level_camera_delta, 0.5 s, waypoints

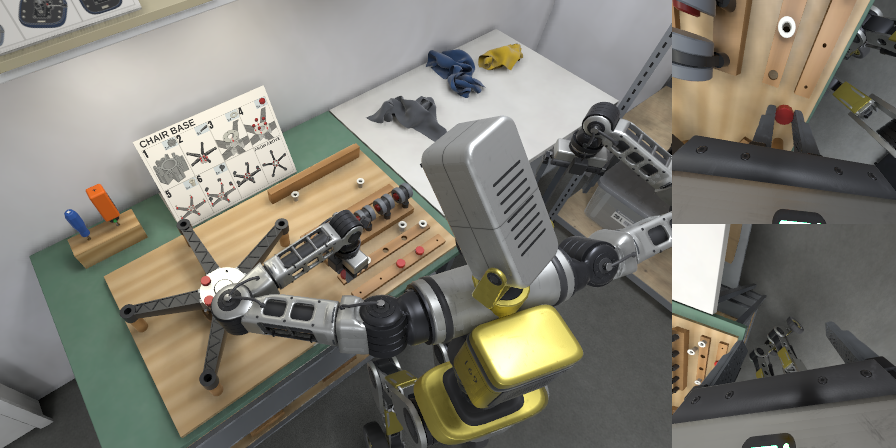R 576 866 747, 0 100 0, 96 0 -29, 110. L 17 1004 560, 0 100 0, 67 0 -74, 24. Base. Camera 1124, 0 81 58, 100 1 0

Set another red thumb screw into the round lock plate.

R500500500 L417473512500408500495 B500500500
